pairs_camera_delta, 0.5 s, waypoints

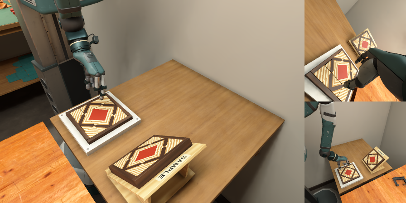R -201 -37 721, -15 85 51, 70 45 -55, 46, tips 15 5 124, 15 89 125, 6 43 74. Base. Camera 575, 0 -75 -67

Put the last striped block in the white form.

position x=+135 y=-41 z=+14 rotation rx=+10.2 ry=+4.5 rz=-8.1 grip=+1 thumb thumb_x=+0 thumb_y=+0 thumb_z=+0 index index_x=+0 index_y=+0 index_z=+0 middle middle_x=+0 middle_y=+0 middle_z=+0 | base forward=+0 left=+0 turn_left=+0.0
